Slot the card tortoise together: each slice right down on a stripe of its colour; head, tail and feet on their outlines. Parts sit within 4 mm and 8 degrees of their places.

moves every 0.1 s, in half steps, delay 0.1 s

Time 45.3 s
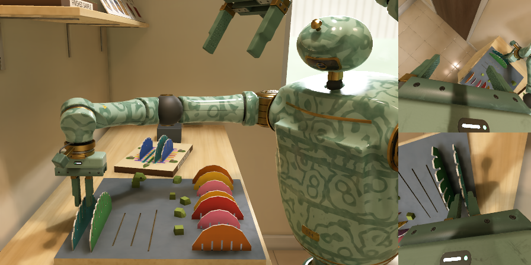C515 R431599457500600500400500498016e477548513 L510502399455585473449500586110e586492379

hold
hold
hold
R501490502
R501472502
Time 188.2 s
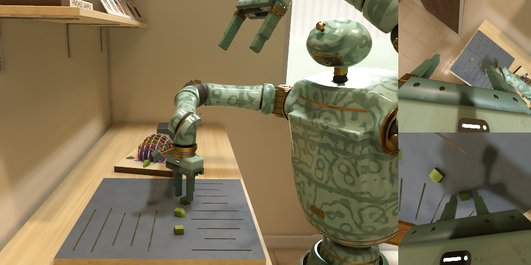C515 R491611493500600500431500572037e497544566 L518502438452585477458500591110e591492410

R500512500
hold
hold
R503498501500500500463
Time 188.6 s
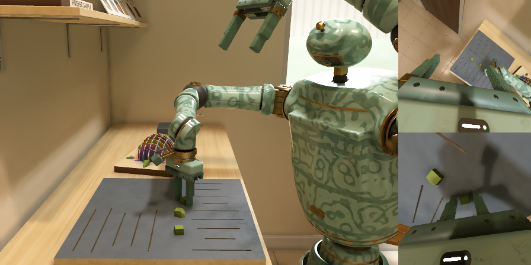C515 R491613493500600499431500572037e497546565 L518502438452585477458500591110e591492410

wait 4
R500500500
hold
hold
R501484508
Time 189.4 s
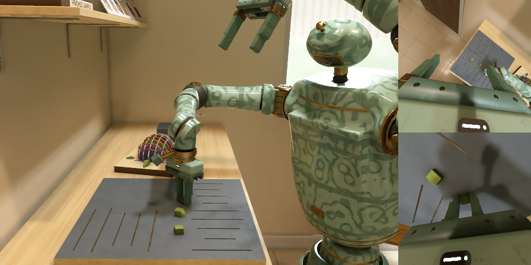C515 R491613493500600500431500572023e497546565 L518502438452585477458500591110e591492410

R499470520
R499472550500508500500
R497482579500518500500
R494490597500524500500
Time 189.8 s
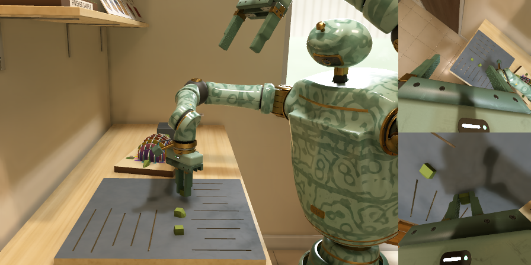C515 R490609500500600499434500575023e497544571 L518502437452585478458500591110e591492410

R495494605500526500500
R496496607502526499500
R496496607502526499500
R494496608502526499500
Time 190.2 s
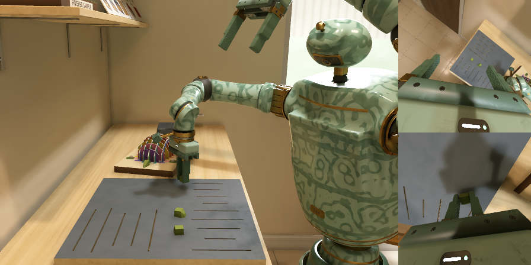C515 R489607523499600499449500586023e503544592 L518502438452585478458500591110e591492410

R494496608502526499500
R494494608499526498500
R494494608500526500500
R495496605502526499500
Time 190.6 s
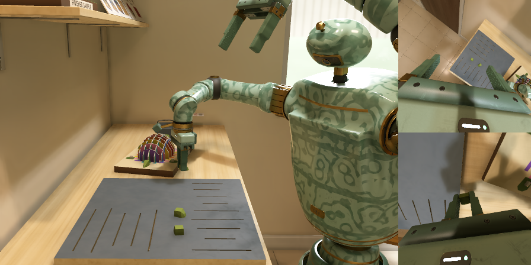C515 R487606547500600499468501595023e516545612 L518502437452585478458500591110e591492410

R495496605502526499500
R493496606502526499500
R493496606500526500500
R494496608500526500500
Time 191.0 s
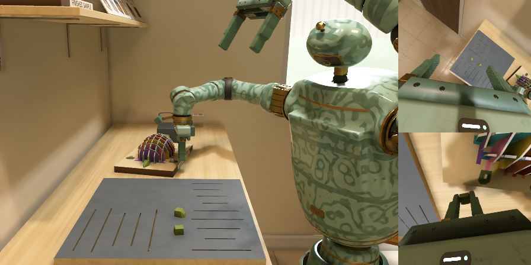C515 R485606570500600499487501599023e531548625 L518502438452585478458500591110e591492410

R494496608502526499500
R493494606502526499500e553514524
R492496604502526499500e547518520 Le498502501
R492498603502524499500
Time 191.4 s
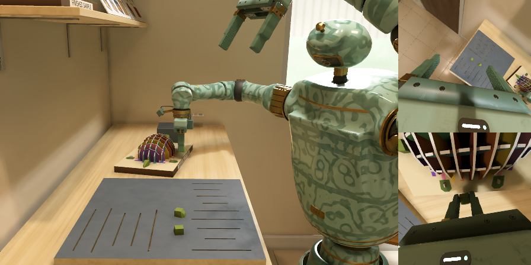C515 R484605593500600499507501600023e544551633 L518502437452585478458500591110e591492410

R494502593502520499500
R496512566503514501500
R496520538501506502500
R498514516
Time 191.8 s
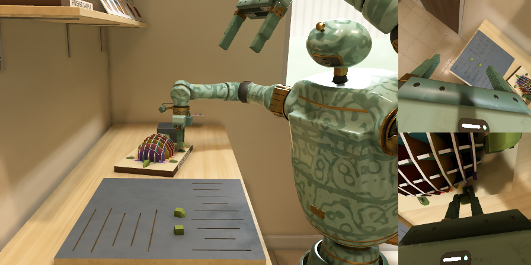C515 R482606610500600500520500598023e551553635 L518502438452585477458500591110e591492410

hold
hold
hold
R499502503502500499500
R497504503
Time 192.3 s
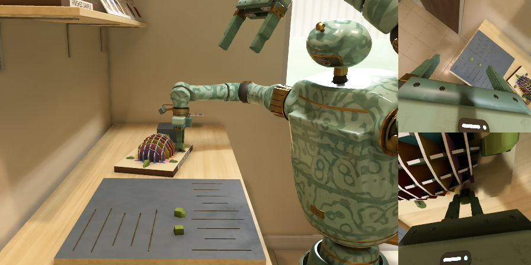C515 R482608612500600500519500598023e552553635 L518502438452585477458500591110e591492410

R499506503
R500506500
R500508500
R500508500
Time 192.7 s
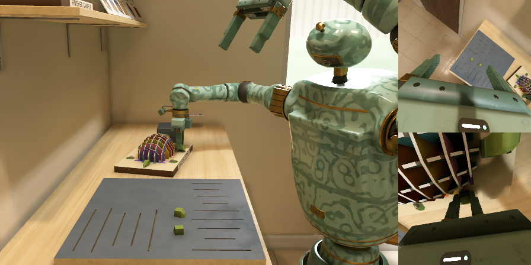C515 R482609612500600500519500598023e551553635 L518502438452585477458500591110e591492410

R500510500
R500512500
R500508500
hold
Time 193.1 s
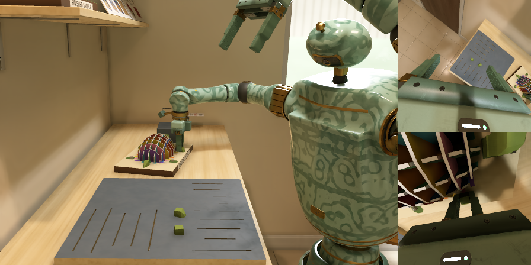C515 R481611612500600500519500598023e551553635 L518502438452585477458500591110e591492410

hold
R502502499500500500514
hold
hold
hold
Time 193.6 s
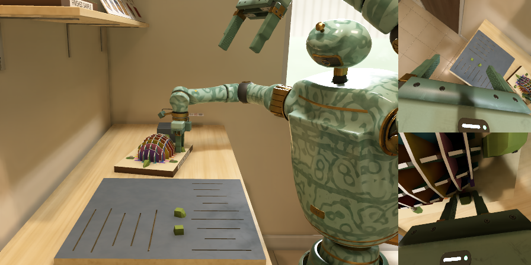C515 R482612612500600500519500598037e551553635 L518502438452585477458500591110e591492410

R500490500
R500474500
R500460485
R503450458
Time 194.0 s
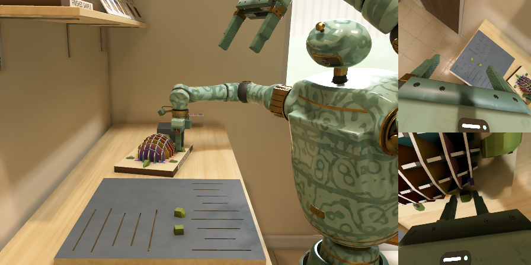C515 R481608612500600500520500598037e551553635 L518502438452585477458500591110e591492410

R505458431
R505480410500502500500
R505496399500504500500
R503502395500504500500
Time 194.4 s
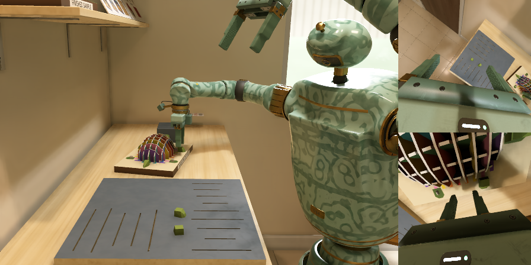C515 R482602595500600501520499598037e546551633 L518502438452585477458500591110e591492410

R504502393
R505502395499504498500
R504502397e435484461
R503502395498502501500e434478453
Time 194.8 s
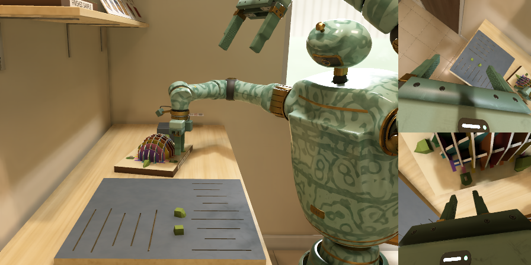C515 R483603572501600501523499597037e534549627 L518502438452585477458500591110e591492410

R505502395498504501500
R506502396
R504504397498502501500
R503502395498502501500
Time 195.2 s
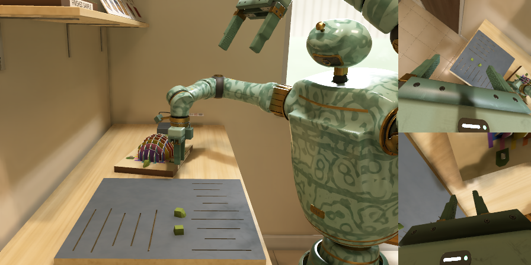C515 R484603549500600501525499597037e519545616 L518502438452585477458500591110e591492410

R503502395498504501500
R503504395
R503502395500504500500
R503502395
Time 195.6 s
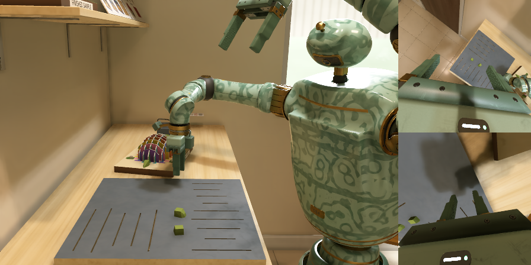C515 R485605526500600501528499596037e507544599 L518502438452585477458500591110e591492410

R503502395498502501500e466494404
R503504395498504501500e473498405
R503502395498504501500
R503502395
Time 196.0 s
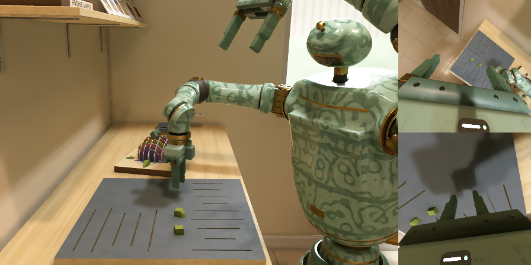C515 R486606503501600501530499595037e499543577 L518502438452585477458500591110e591492410

R502502398498502501500
R503502404498504501500
R503504421
R501506444
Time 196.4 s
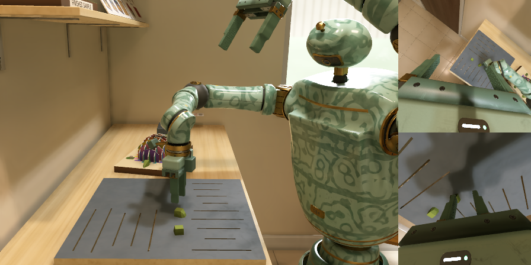C515 R487606482501600501533499595037e497545556 L518502437452585477458500591110e591492410

R500506468
R499502487
hold
hold
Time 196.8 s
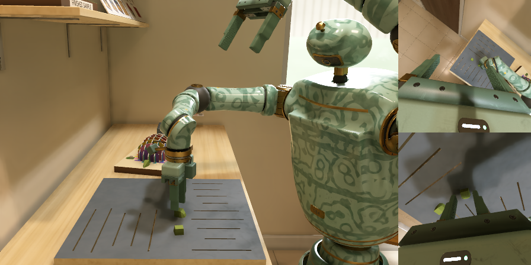C515 R488607475500600500533499595037e498546547 L518502438452585477458500591110e591492410

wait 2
R501502502500496500500
R501506502500492500500
R501512502500490500500
R501518502498490501500
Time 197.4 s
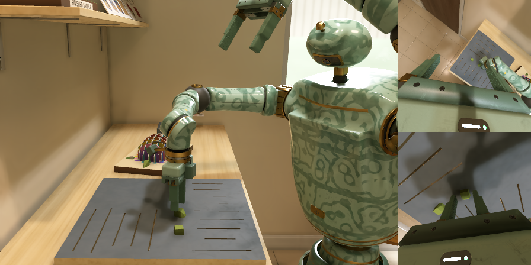C515 R487608475500600500530500596037e498546548 L518502437452585477458500591110e591492410

R500522500
R500522500
R500516500
hold
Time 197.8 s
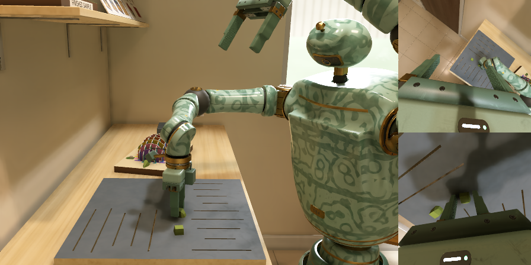C515 R487613476500600500525500597037e498549548 L518502438452585477458500591110e591492410

hold
hold
R503498501500500500463
hold
hold
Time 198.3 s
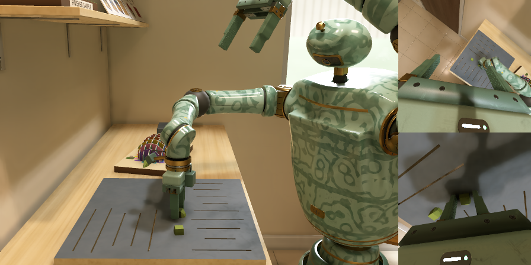C515 R487614476500600500525500597029e498549548 L518502437452585477458500591110e591492410

R500498500
hold
hold
R501484508
R499472520
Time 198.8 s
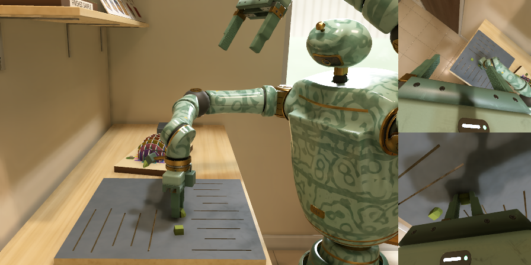C515 R487613476500600500525500597023e498549548 L518502437452585477458500591110e591492410

R497474546
R493484574
R490490594500498500500
R492494603
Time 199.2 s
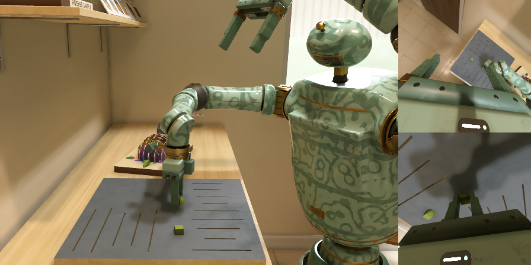C515 R486609488500600499525501597023e497546558 L518502437452585478458500591110e591492410

R490496605502498499500
R490496603502498499500
R490498603502498499500
R490498605502498499500
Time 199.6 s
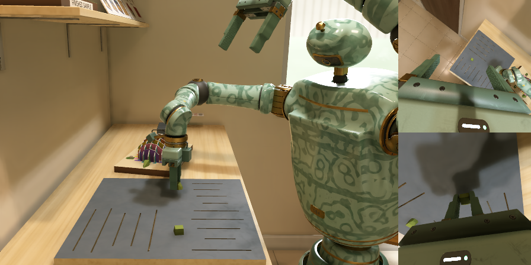C515 R483608510500600499524501597023e499545579 L518502437452585478458500591110e591492410

R490496605502498499500
R490496603502498499500
R490496603500498500500
R490498603500498500500
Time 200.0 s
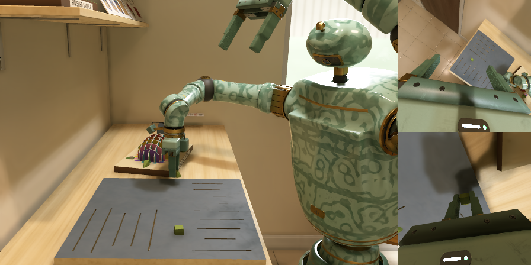C515 R481607533500600499522500598023e507545599 L518502438452585478458500591110e591492410

R490498603
R490496603502498499500
R490496603
R489498601500498500500
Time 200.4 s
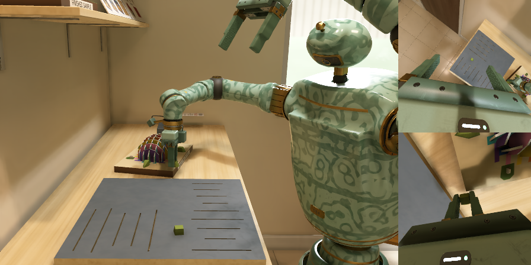C515 R478607556500600499521501598023e518546615 L518502438452585478458500591110e591492410

R489496597500498500500
R492496587
R494502565
R496506545502498499500
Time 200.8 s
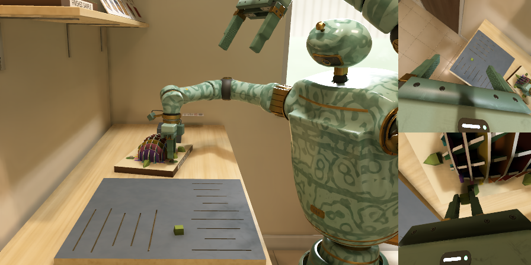C515 R476606576500600499520501598023e529548624 L518502438452585478458500591110e591492410

R498504522
R500500506
hold
hold
R501504497
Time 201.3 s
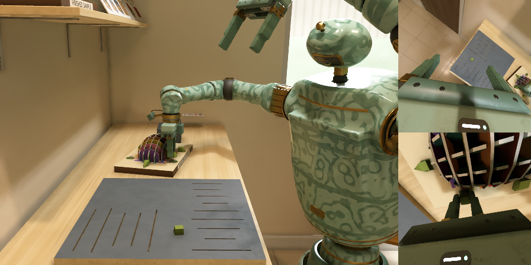C515 R475607580501600500519500598023e532549626 L518502438452585477458500591110e591492410

R501510497499502503500
R502512499
R502508499
R500508500
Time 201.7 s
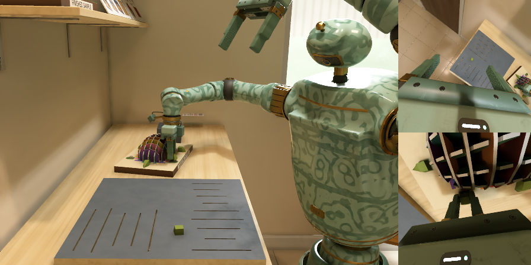C515 R475609580500600499520501598023e532549626 L518502438452585477458500591110e591492410

R500508500
R502510499
R500512500
R500508500
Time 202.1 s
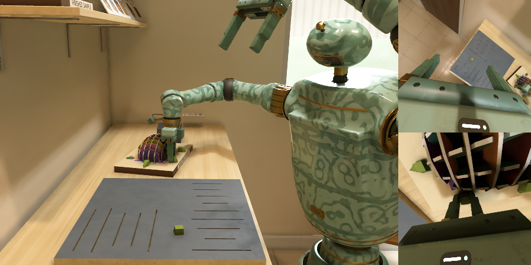C515 R475611580500600499520501598023e532549626 L518502438452585477458500591110e591492410

hold
hold
R500500500500500500514
hold
hold
